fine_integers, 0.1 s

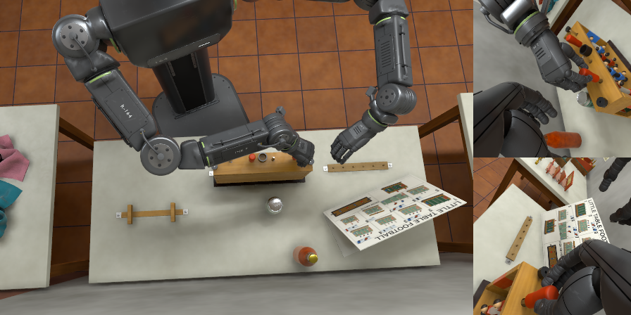R 449 211 906, 3 -9 -100, 57 82 -5, 14, tips 13 24 105, 18 50 105, 4 50 105, -11 44 102, -23 46 92. L 504 318 995, 34 0 -94, 1 100 0, 50, tips 13 -8 105, 18 -70 105, 3 -71 105, -11 -71 102, -23 -73 92. Base. Camera 597 -49 1946, -20 8 -98, 39 92 0
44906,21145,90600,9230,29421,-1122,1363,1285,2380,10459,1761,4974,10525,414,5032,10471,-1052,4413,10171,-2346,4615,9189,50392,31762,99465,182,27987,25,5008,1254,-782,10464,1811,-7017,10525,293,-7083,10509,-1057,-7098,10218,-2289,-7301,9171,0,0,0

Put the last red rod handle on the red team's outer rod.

44941,21086,90308,9242,29416,-1122,0,1253,3947,9999,1745,4249,10222,413,4166,10069,-1052,4407,10172,-2331,4553,9185,50389,31773,99464,185,27987,38,5013,1310,-787,10456,1808,-7036,10525,296,-7096,10508,-1055,-7116,10219,-2279,-7299,9172,-3,6,0
